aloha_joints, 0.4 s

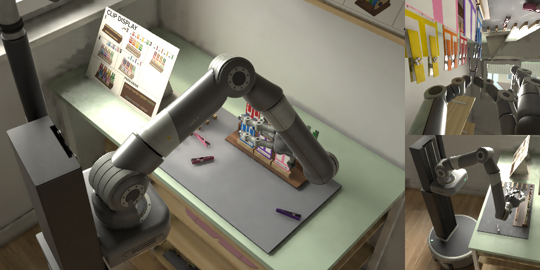R joints -7 58 -32 97 39 141 68, 627 105 206, 9 99 -14, -99 10 7, 3, tips 0 -15 175, 30 92 177, 0 11 177, -30 94 177. Torso joints 731. Base. Camera -231 -852 1361, 38 61 -69, 84 -54 0
[-0.115, 1.017, -0.555, 1.684, 0.686, 2.459, 1.181, 0.02, 0.000, -0.015, 0.175, 0.030, 0.092, 0.177, 0.000, 0.011, 0.177, -0.030, 0.094, 0.177, 0.731, 0.000, 0.000, 0.000]

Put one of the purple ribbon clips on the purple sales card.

[-0.113, 1.028, -0.553, 1.678, 0.692, 2.455, 1.177, 0.00, 0.000, -0.008, 0.172, 0.030, 0.093, 0.177, 0.000, 0.000, 0.172, -0.030, 0.095, 0.177, 0.731, 0.000, 0.000, 0.000]
